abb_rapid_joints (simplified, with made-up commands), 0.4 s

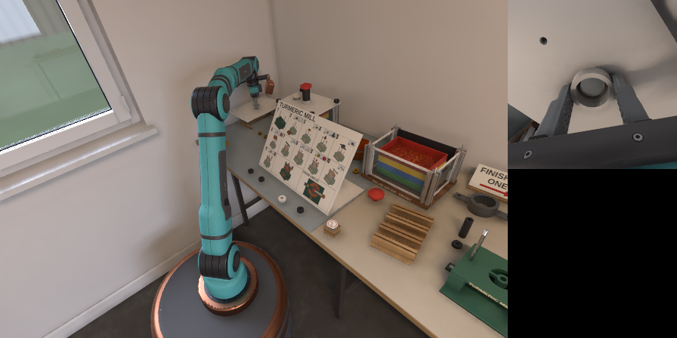R joints -46 23 76 0 80 71, 638 594 92, 0 0 -100, 43 90 0, 47. Base. Camera -32 -697 754, 33 73 -60, 85 -51 -15
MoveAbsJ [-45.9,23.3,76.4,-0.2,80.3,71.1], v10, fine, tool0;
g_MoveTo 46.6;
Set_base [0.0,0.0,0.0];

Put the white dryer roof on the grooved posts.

MoveAbsJ [-44.2,21.5,67.8,-0.1,90.6,69.4], v300, fine, tool0;
g_MoveTo 37.7;
Set_base [-0.1,-0.2,0.0];
